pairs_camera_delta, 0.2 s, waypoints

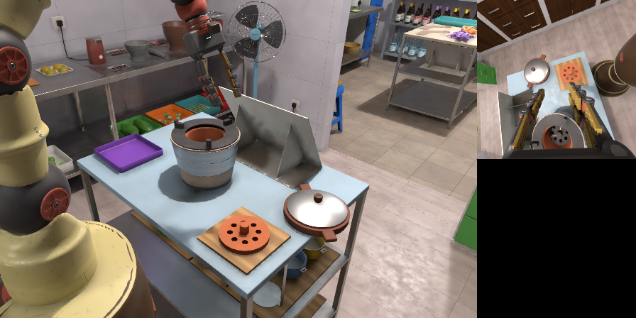R -35 -173 983, 36 89 28, -80 45 -39, 54. Base. Camera 1569, 1 -85 -52

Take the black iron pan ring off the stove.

position x=-18 y=+2 z=+17 rotation rx=-2.8 ry=-4.2 rz=-8.5
